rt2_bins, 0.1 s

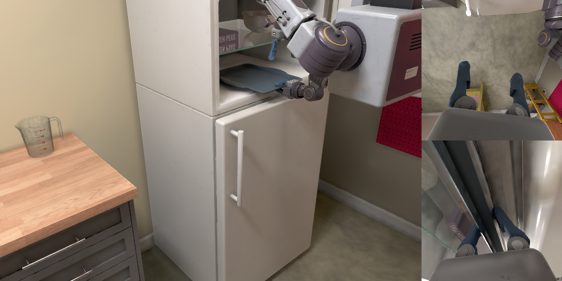R 574 -181 221, 99 9 -10, -10 -1 -100, 3. L 366 18 425, 1 -2 -100, -23 -97 1, 72. Base. Camera -512 918 738, 74 -50 -45, -57 -82 -2

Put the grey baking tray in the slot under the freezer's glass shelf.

0 128 128 127 128 128 128 255 128 128 128 128 128 128 0 128 128 128
